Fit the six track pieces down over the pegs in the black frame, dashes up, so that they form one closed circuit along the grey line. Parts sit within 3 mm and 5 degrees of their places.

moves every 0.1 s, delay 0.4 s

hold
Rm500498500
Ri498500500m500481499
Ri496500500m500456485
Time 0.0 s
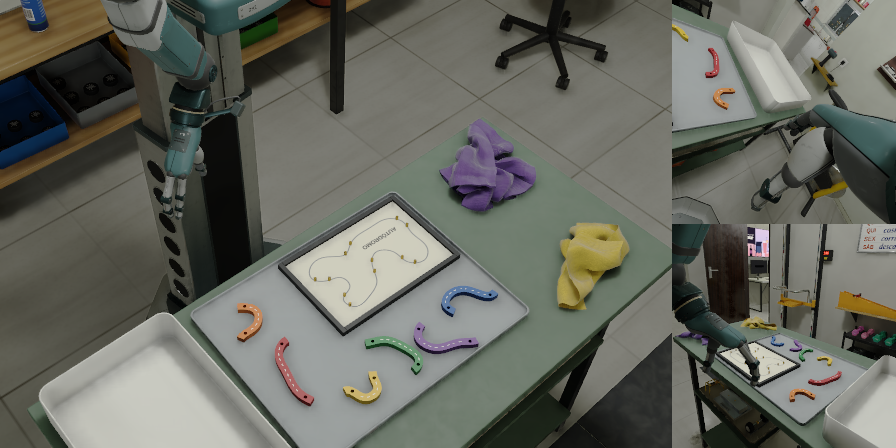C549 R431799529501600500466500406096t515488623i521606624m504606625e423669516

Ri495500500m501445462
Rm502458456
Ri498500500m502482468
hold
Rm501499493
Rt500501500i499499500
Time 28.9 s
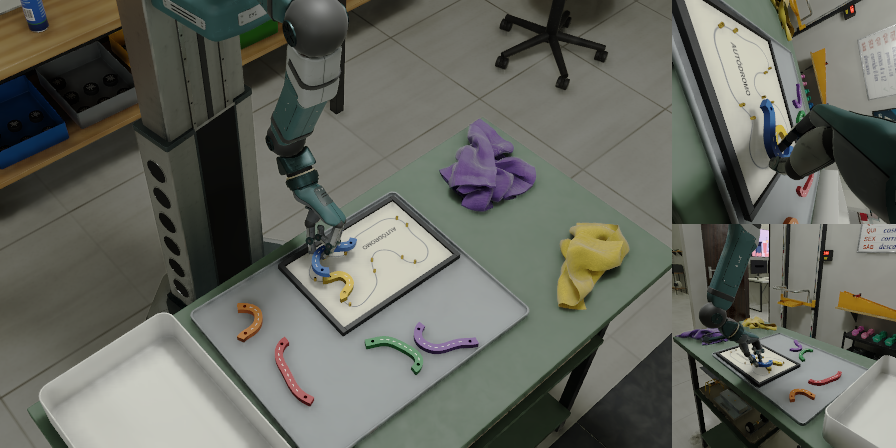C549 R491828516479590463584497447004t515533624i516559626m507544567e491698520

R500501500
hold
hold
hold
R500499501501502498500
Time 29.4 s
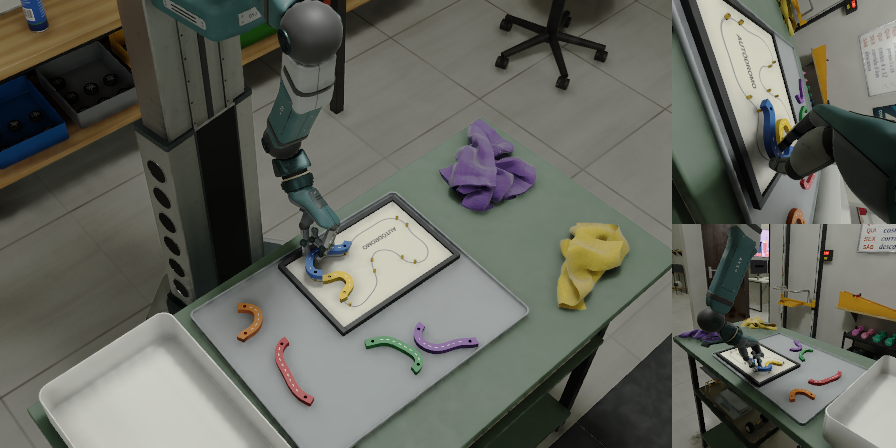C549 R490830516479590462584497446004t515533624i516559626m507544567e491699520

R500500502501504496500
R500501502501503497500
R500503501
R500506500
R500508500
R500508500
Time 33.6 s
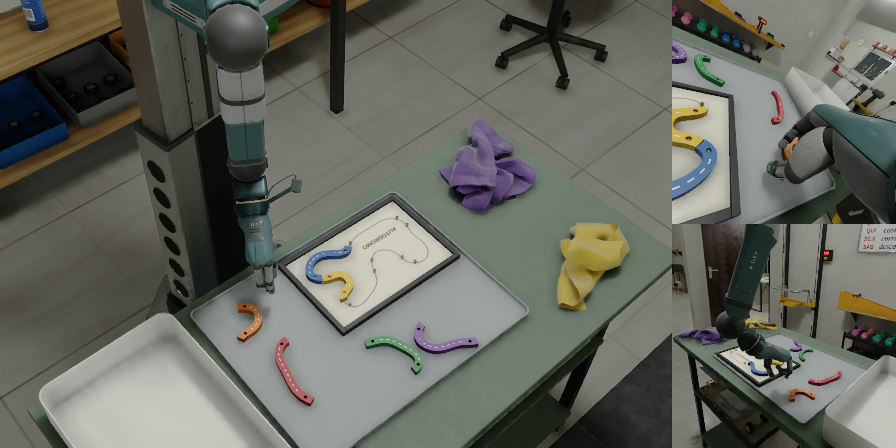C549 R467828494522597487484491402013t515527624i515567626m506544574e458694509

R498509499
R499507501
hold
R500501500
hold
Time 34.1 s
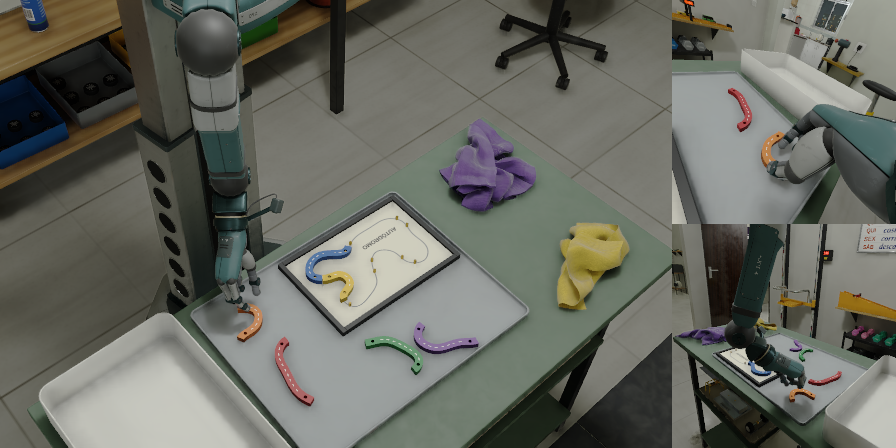C549 R461831488534592481457498410013t515527624i515567626m506544574e452698509

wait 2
R500502501
R500505500
R500509500
R500511500t500502500i500498500
R500509500t500505499i500495499m500500499
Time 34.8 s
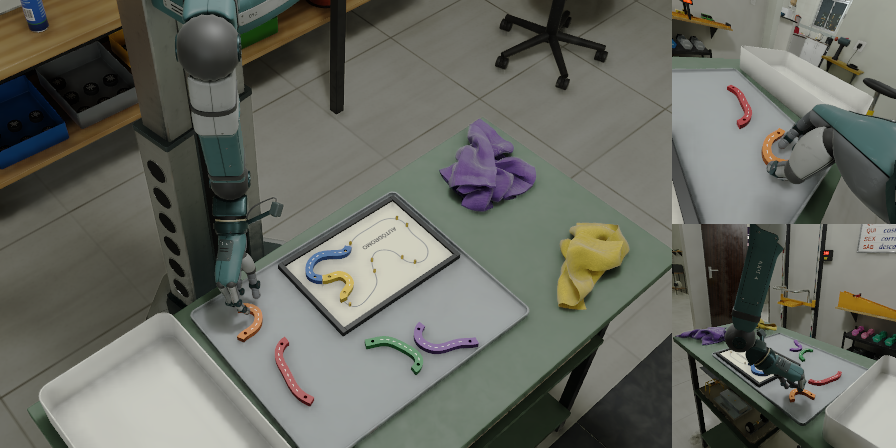C549 R461832488534592481458497409013t515527624i515567626m506544574e452699509

R500506500t500504500i500496500m499500500
Rt500503499i500496499m500500499
R499501500t500500501i500499500m500500501
Rt500502499i500497499m500500499
Rt500502501i500497501m500500501
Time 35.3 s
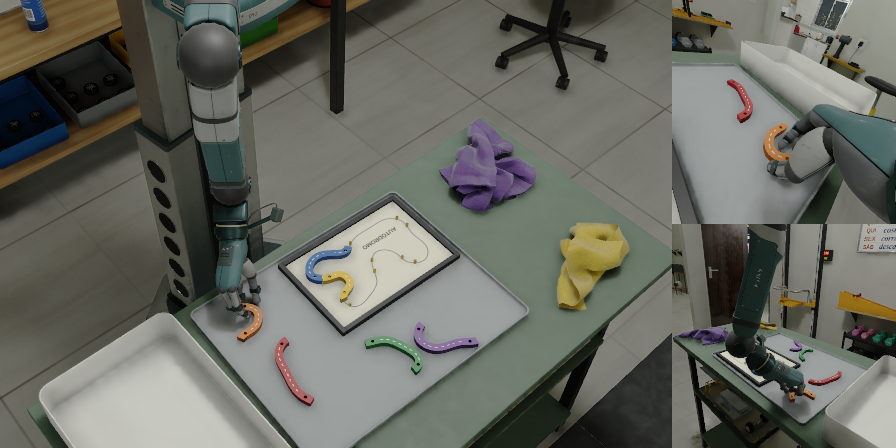C549 R461836488534592481458497409009t515530624i516564625m506544574e452703510

Rt500504500
Ri500496500
Rt500502499i500497499
Rt500503499i501495498m500500497
hold
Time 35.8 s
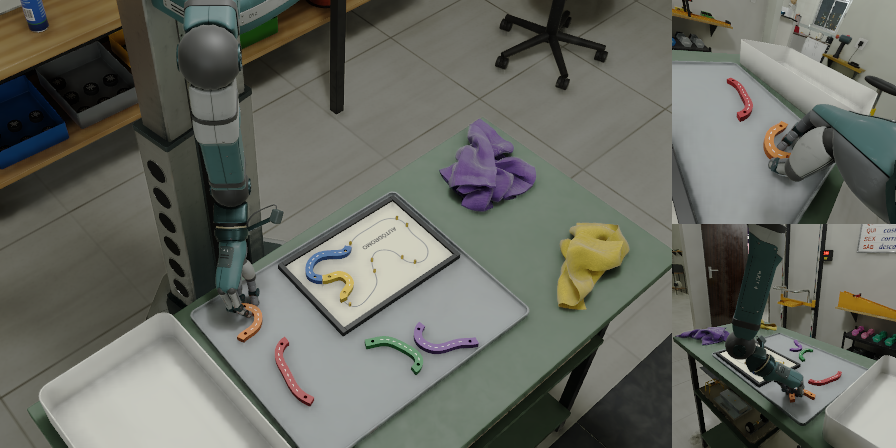C549 R460837488534592481458497410004t515533625i516560626m506544574e452704510

Rt500505499i501495499m500500497
Rm500500497
Rm500500497
hold
hold
R500500500501498501500
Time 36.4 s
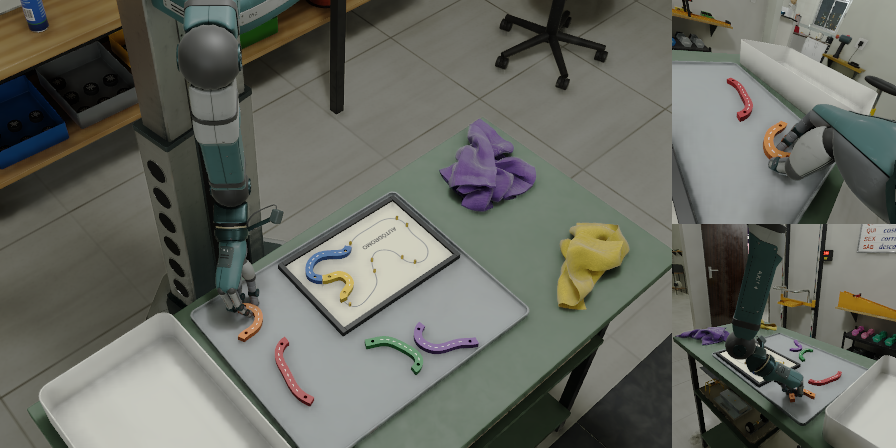C549 R460837488534592481458497410004t515533624i516559626m506544572e452704510

R500500500501496504500
R500499500503490509500
R500499500505483515500
R501499500504474521500
R501499501503468526500
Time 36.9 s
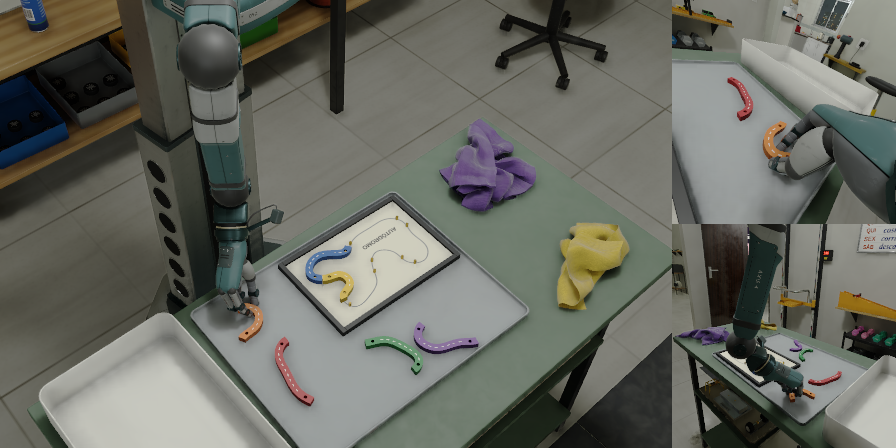C549 R460837488531594484462497408003t516533624i516559626m506544569e452703510

R500500503500464528500
R500500504497464527500
R500500504495469523500
R501501504494476518500
R500501504495485512500
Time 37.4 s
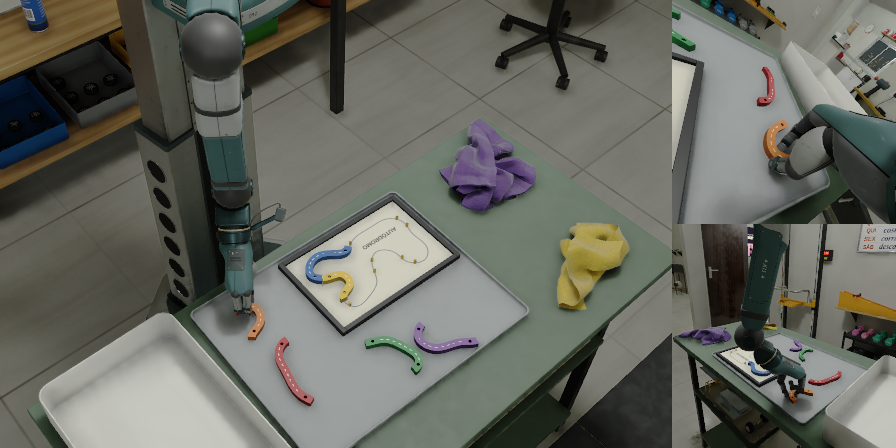C549 R459837489493600496515497401004t515533624i516559626m506544569e455697509

R500501502497492506500
R500500501
hold
R500500500
hold
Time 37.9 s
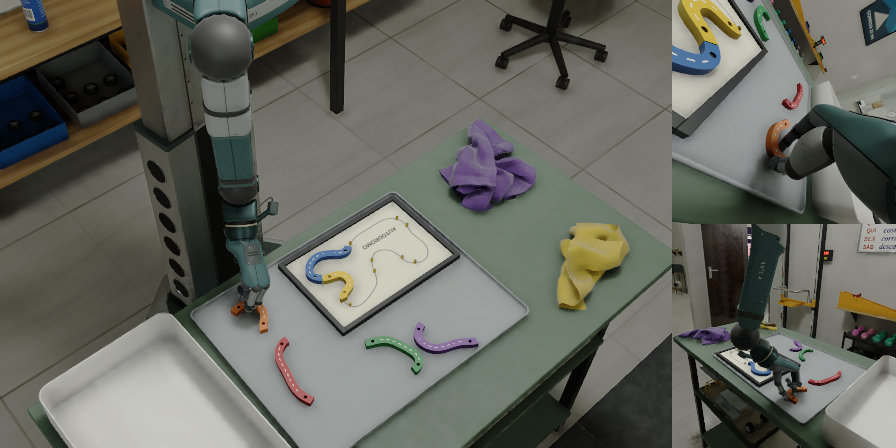C549 R458837490472595483546498411004t515533624i516559626m506544569e457699510

Rt500503499i500497499m500500499
Rt500501500i500499500m500500499
Rt500499500i500501500m500500501
Rt500497500i500503500m500500501
Rt500496500i500504500
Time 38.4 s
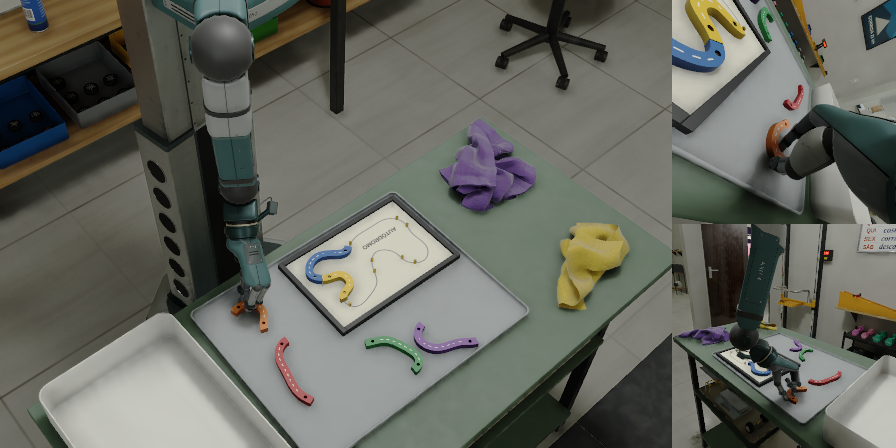C549 R458837490472595483546497411004t515533624i516559626m506544569e457699510

hold
Rt500499500i499503500m500500501
hold
Rt500506500i500493500m500500505
Ri501493500
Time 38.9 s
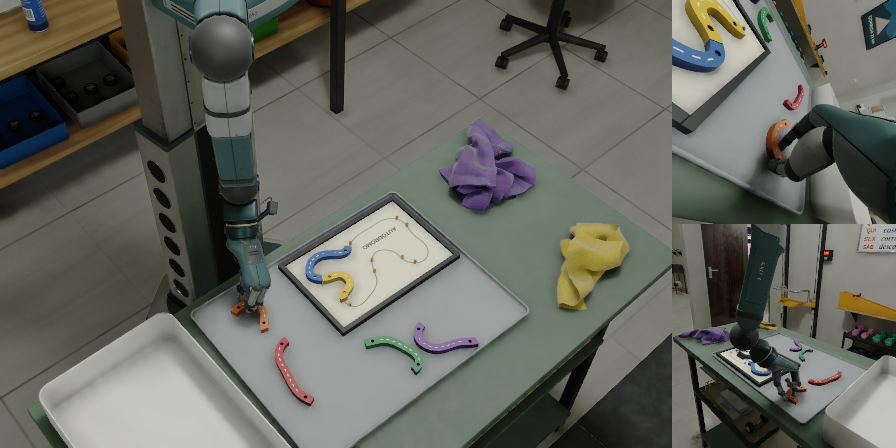C549 R458837490472595483546497411009t515529625i516563626m506544569e457699510

Rt500506500i501492500
Rt500502500i501496499
Rt500506498i501492497m500500498
Rt501506498m500500497
Rt501509498i501492498m500500497
Rt501508498m500500497
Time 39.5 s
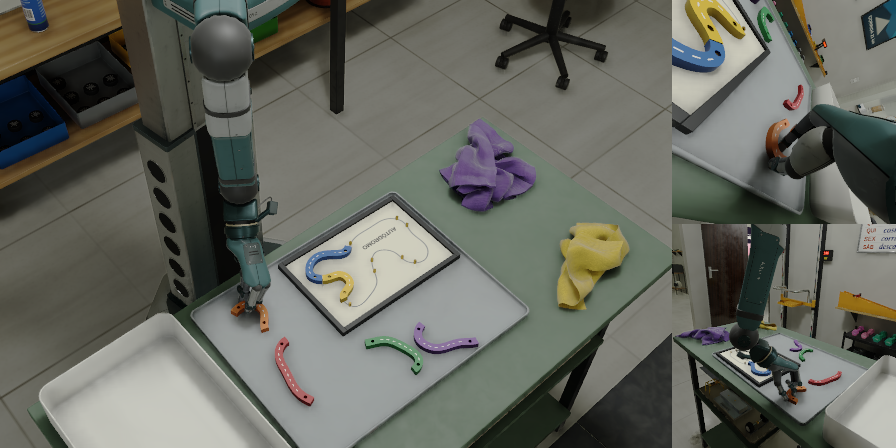C549 R458837490472595483546497411004t515532625i516559627m506544574e457699510

Rm500500497
hold
Rm500500497
R500499500
R500496500
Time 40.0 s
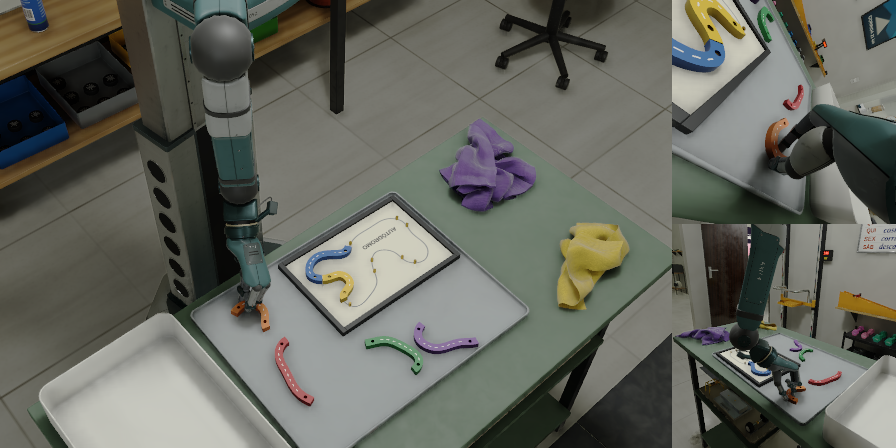C549 R458837490472595483546497411004t515533625i516558626m506544571e457699510

R501490500
R504482502500499500500
R509477506500497500500
R524483514500492500500
R541492522500487500500
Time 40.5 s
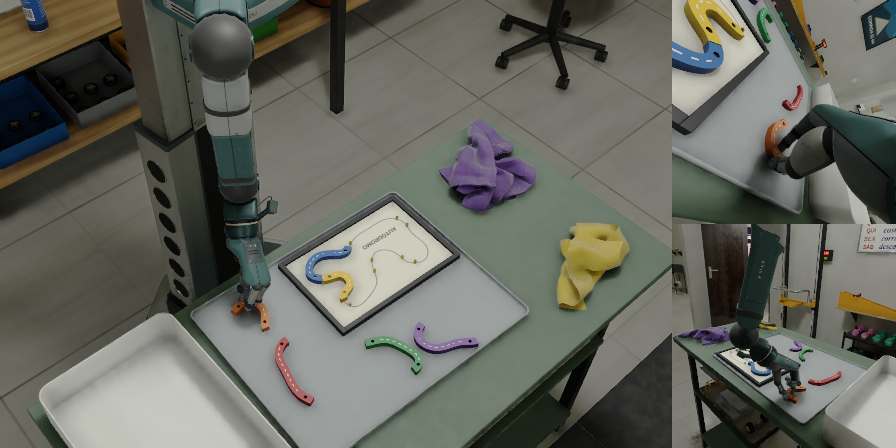C549 R458834490473595483546497411004t515533625i516558626m507544567e457697510

R557498531500482500500
R568500537500478500500
R572500540500476500500
R573500541500475500500
R571500540500476500500
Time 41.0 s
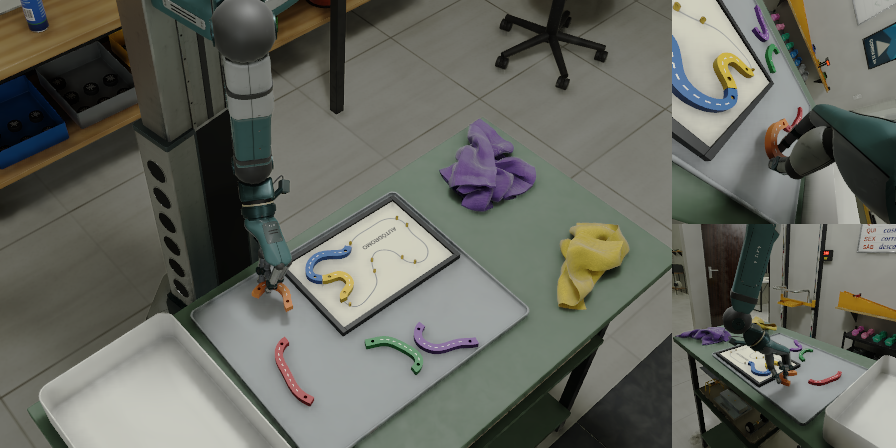C549 R475828498476594478561498421004t515533625i516558626m507544567e472691512

R567501537500478499500
R552502529500484499500
R536504520500489499500
R520505511
R509506505500498500500
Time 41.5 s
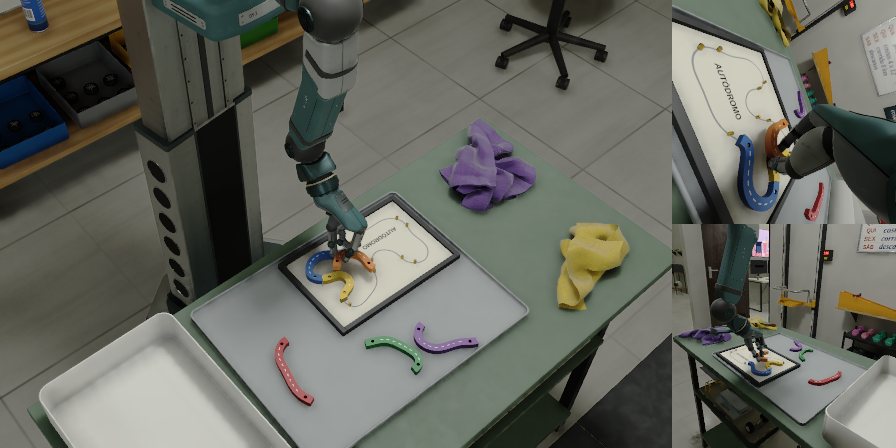C549 R514828518487594469590498456004t515533625i516558626m507544567e503691528

R503505502500499500500
hold
hold
R500500500
hold
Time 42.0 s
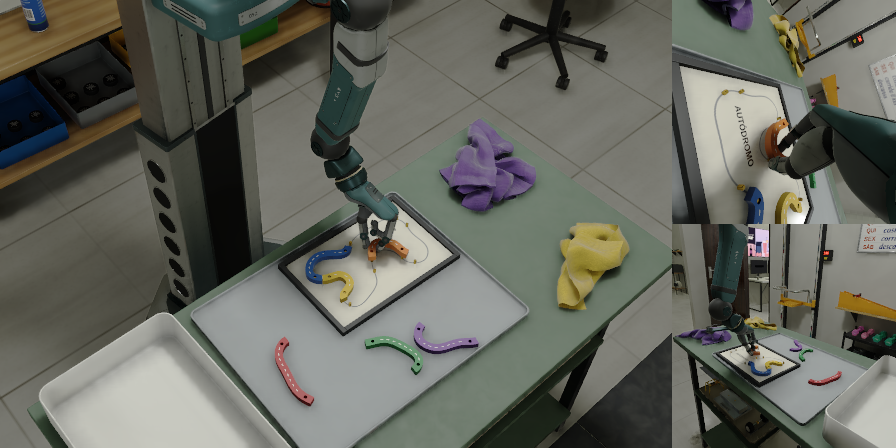C549 R521830522490594468593498463004t515533625i516558626m507544567e510694534

hold
R500500500501502499500
R500500500502503498500
hold
R501501500
R500504500
R500507500
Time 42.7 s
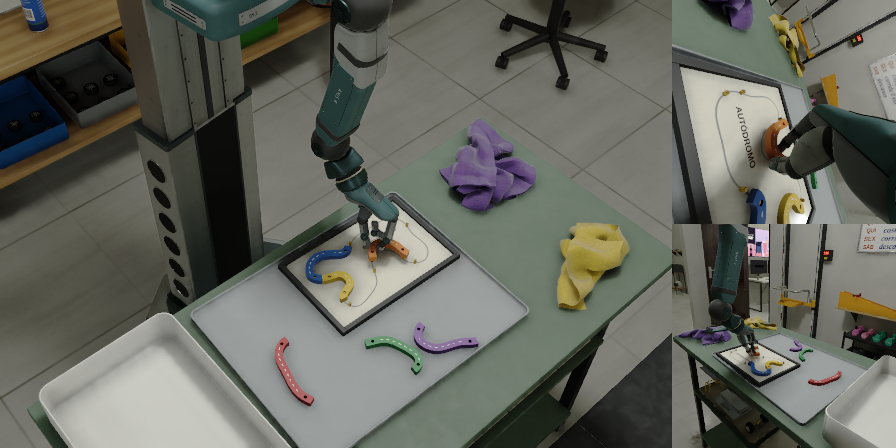C549 R521831522490595469592497461004t515533625i516558626m507544567e510694534

R500507500
R500507500
R500505500
R500503500t502508498m500500499
hold
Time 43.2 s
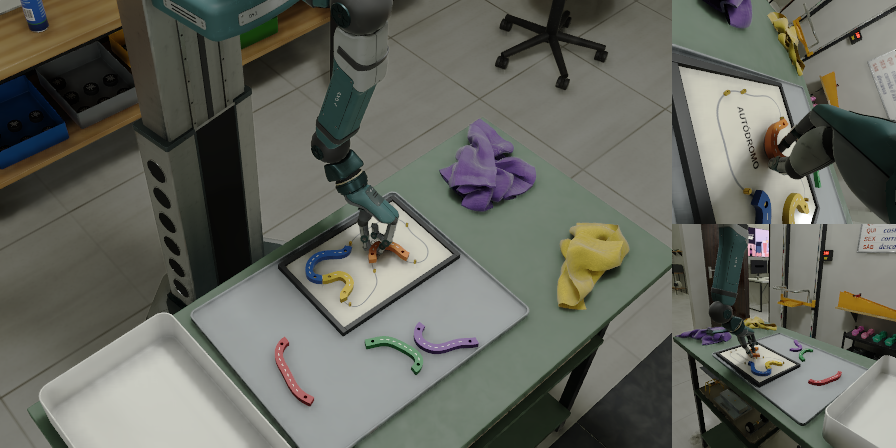C549 R521833522491595470592496461004t515533625i516558626m507544567e510696534

hold
hold
Rt501504499i501496499
Rt499500500i500499500
Rt500498500i500502500
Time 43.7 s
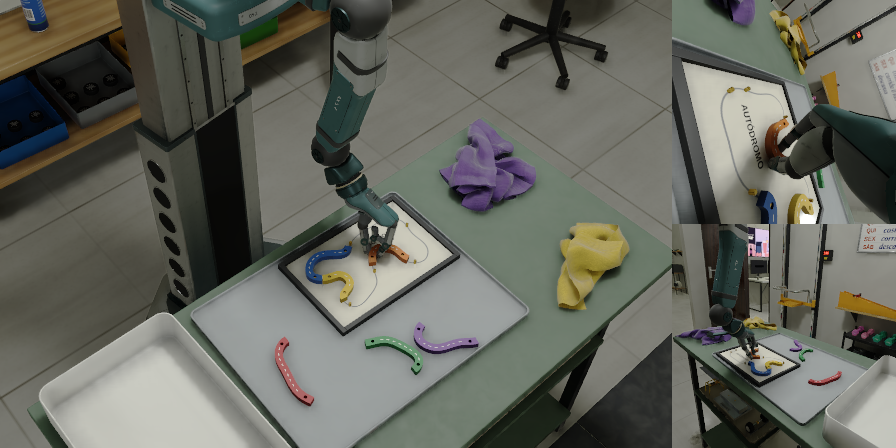C549 R522835522491595470592496461004t515533625i516558626m507544567e510698534

Rt500496500i499504500
Rt500494500i499508499m500500502
Rt500496500m500501503
Rt500500499i500503499m500501504
Rm500500502
Rt500502500i500499500m500500502
Rt500501500i500499500m500500502
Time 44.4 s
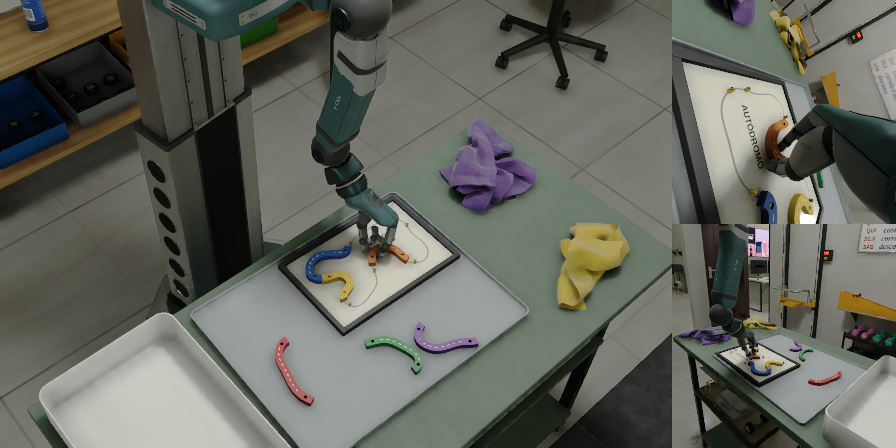C549 R522835522491595470592496461012t515527625i515563626m507544567e510698534

hold
Rm499500502
hold
R500498499500501500500t500497500i500503500
R500494499m500499501
R500488495502504498500
R501483488504509495500m500499501
R503484475507517491500
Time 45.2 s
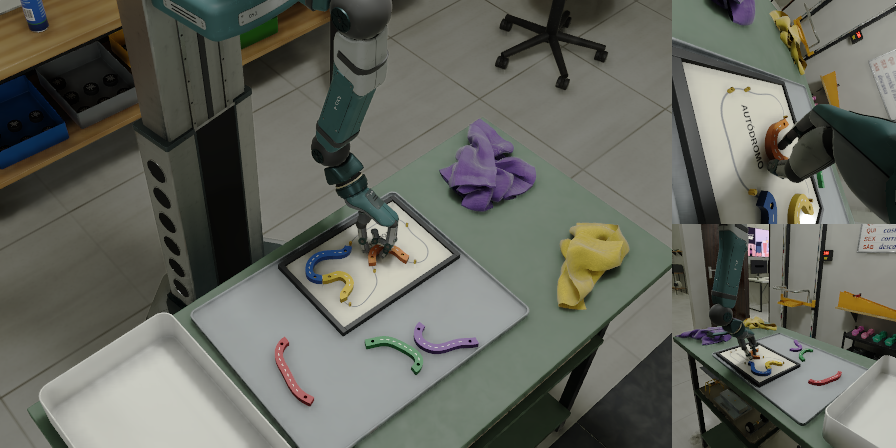C549 R522834522491595470592496460011t515529624i515565626m506545573e510697534

R504491461510527485500
R505497450513534480500
R504500444514537477500
R504500441514538475500
R503500441514537473500
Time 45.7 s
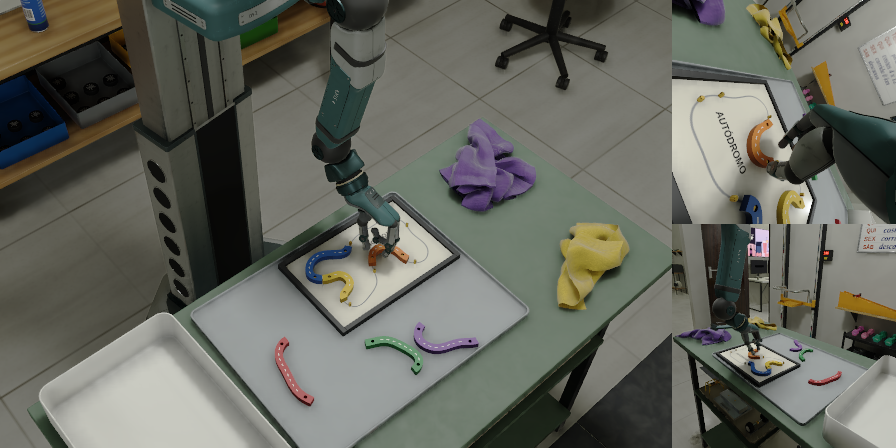C549 R523828512498598480578489438014t515526624i515567626m506544574e506691530

R503501444513535473500
R502502448511531475500
R501502458509524479500
R501504471506517485500
R499507483503510492500
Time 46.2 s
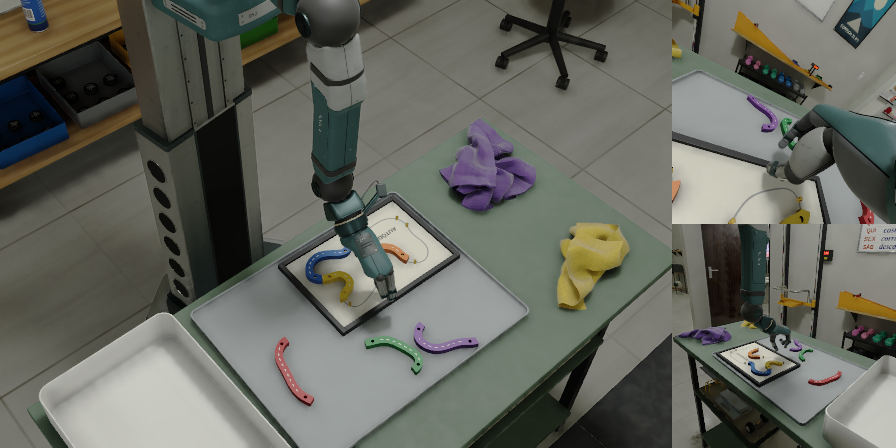C549 R526828483537593495516488402014t515526624i515567626m506544574e494696522

R499509492501504497500
R499509498
R499507500
R499504500
hold
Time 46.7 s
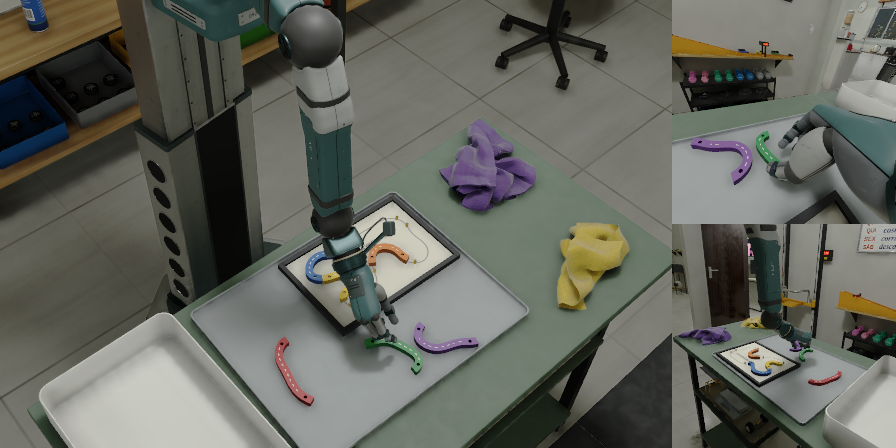C549 R528830469556583490486498401014t515526624i515567626m506544574e490703520

hold
R500502500
R500504500
R500508500
R500511500t500505500i500495500
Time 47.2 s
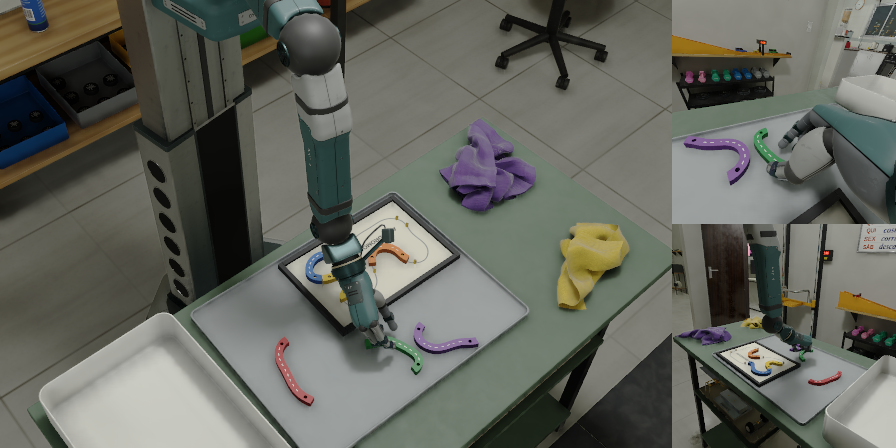C549 R527832469556583490486498401014t515526624i515567626m506544574e490706520

R500510501t500504499i500496499m500500499
R500506500t500504500i500496500m501500500
Rt500503499i500497499m500500499
Rt500501500i500499500m500500501
Rt500502499i500497499m499500500
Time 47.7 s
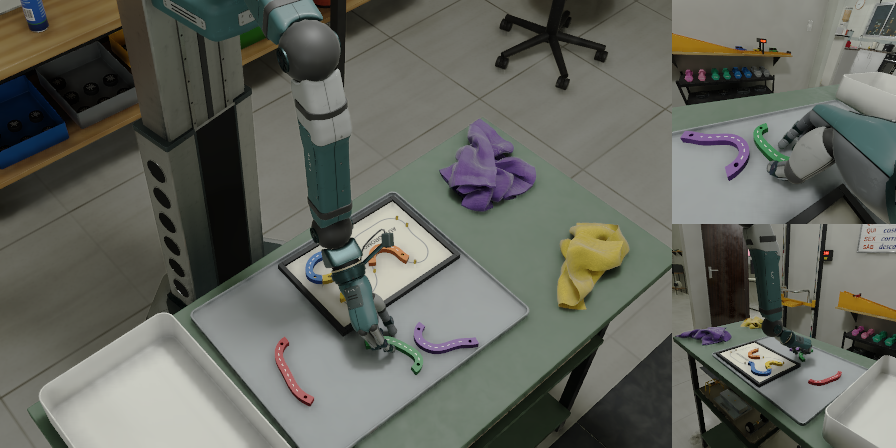C549 R527836469556583490486498401010t515529624i516564625m506543574e490710521

Rt500503499i500496499m500500497
hold
Rt500502500m500500497
Rm500500497
Rm500500497
Rt500503500m500500497
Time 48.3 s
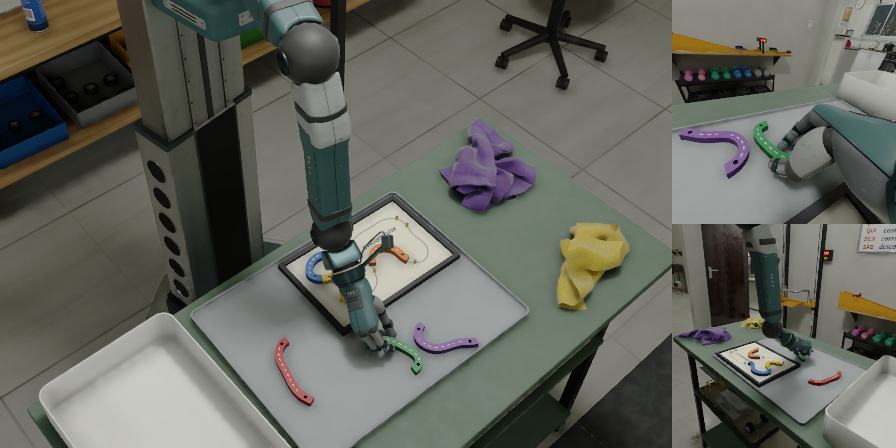C549 R527837469556583490486498401005t515532623i516561625m506544572e490710521

Rm500500497
hold
Rt501504499i501497500
R500497500
R499492500
R497480501499499501500i500495499
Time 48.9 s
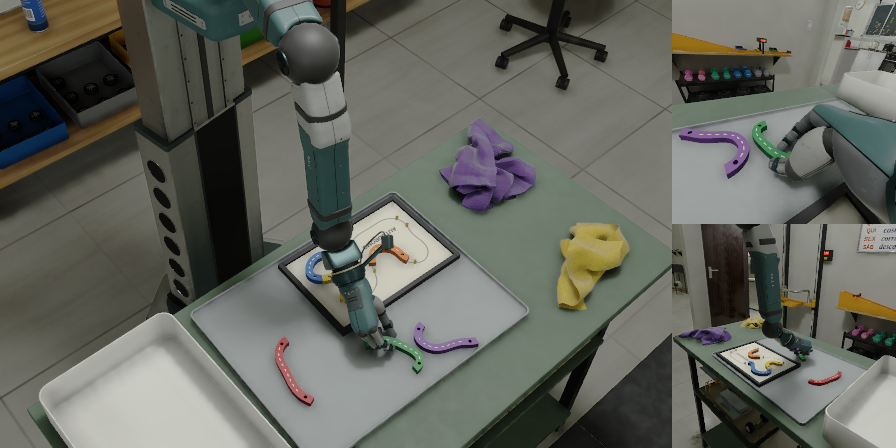C549 R527837469556583490486498401005t515532624i516560625m506544567e490710521

R491469504498498504500
R478461509496493511500t500504499
R463461515494489518500
R447470521493484525500
R436481526492480531500
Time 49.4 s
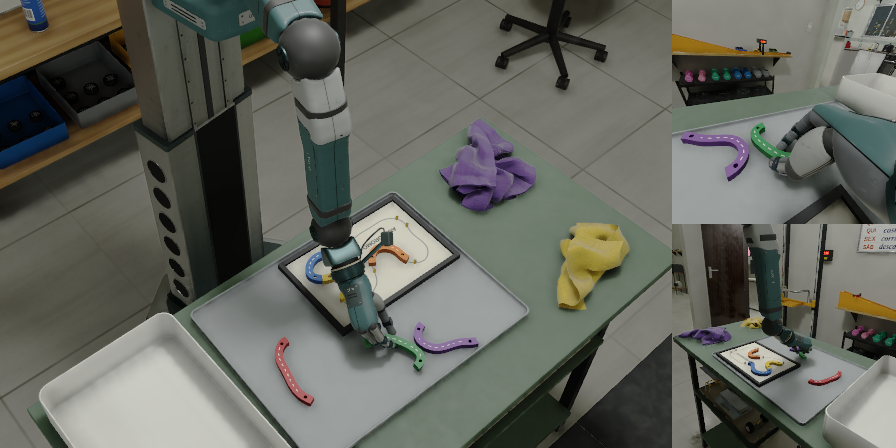C549 R526831469555583490487496401004t515533624i516560625m506544566e490702519

R431492528492478533500
R430498528494478533500
R435502526496480530500
R444506522497483526500
R460513515499488518500
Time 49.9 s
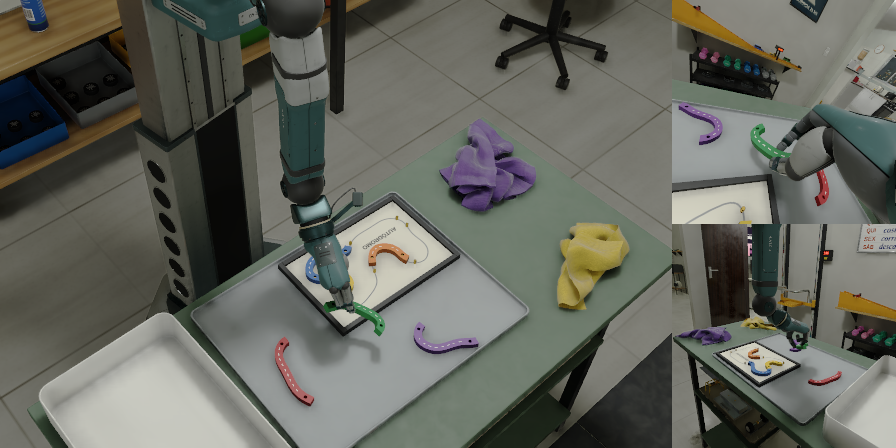C549 R496816482514598489522486404004t515533624i516560625m506544566e479681515

R476519509500493511500
R489519503499496506500
R496515500498496504500
R499509497496493505500
R498505496494490508500
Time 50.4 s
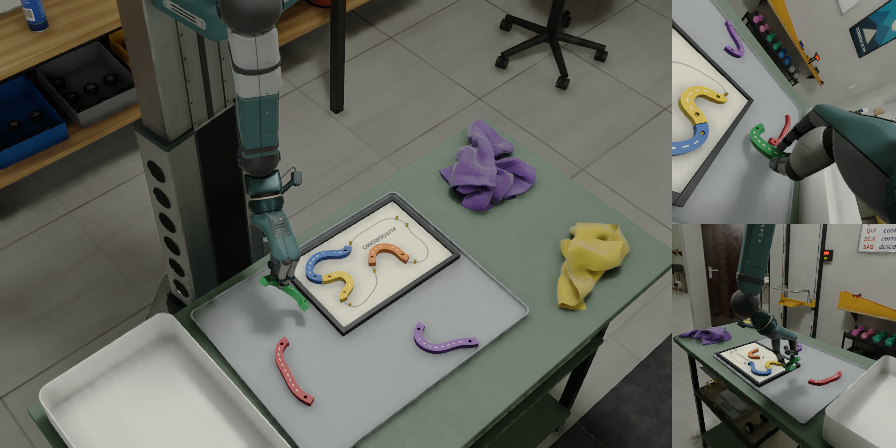C549 R472820492480597484550496413004t515533624i516560625m506544566e467683512

R494508491491487511500
R491515487489487513500
R491520486488488513500
R493521487488490511500
R495519491492494507500
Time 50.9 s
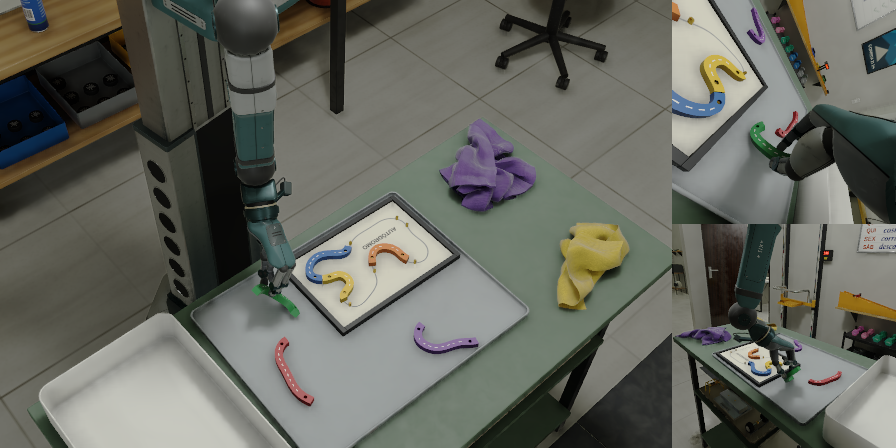C549 R469825491471592474561497421004t515533624i516560625m506544566e466690511

R496515496
R497510498
R499505499
R500502500
Rt502505499
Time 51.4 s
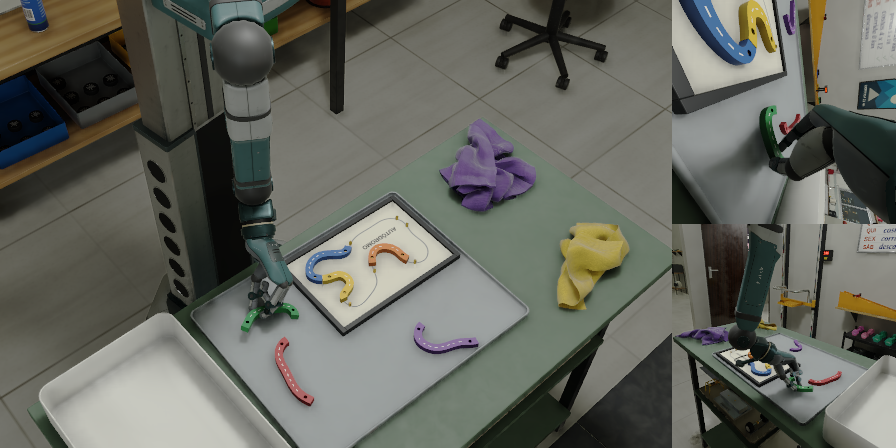C549 R465835484461579453574497433004t515533624i516560625m506544566e464705511

hold
hold
Rt500502499i500498499
Rt499500500i500499500
Rt500497500i500502500
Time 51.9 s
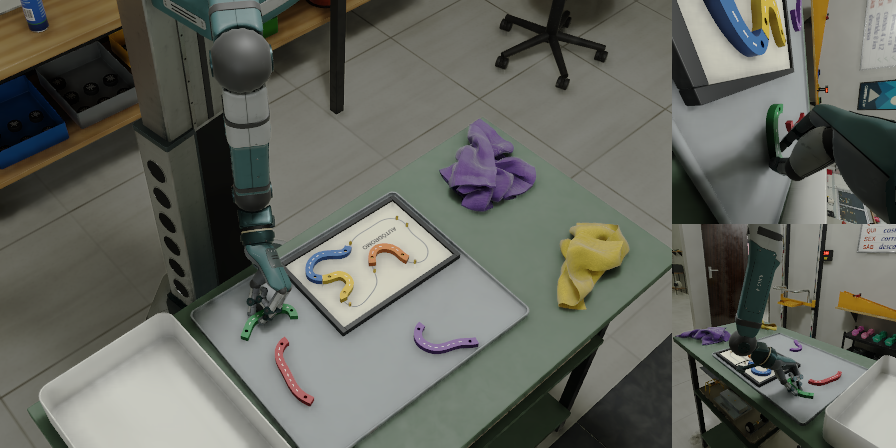C549 R464837483460579454574497433003t515533624i516560625m506544566e464706511

R500500500500500500500t500497500i500503500
Rt500497500
Rt500499500i500503500m500500501
Rt500499500m500501503
Rm500501504
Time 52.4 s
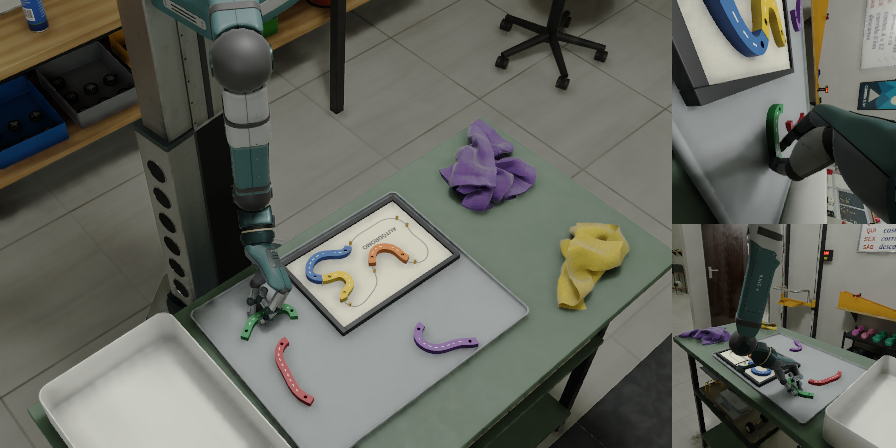C549 R464837483460579454574497433006t515532624i516561625m506544566e464706511

Rm500501504
Rm500500502
Rm500500502
R500498500501501499500t500497501i499502500m500500502
R500493500502502498500m500500502
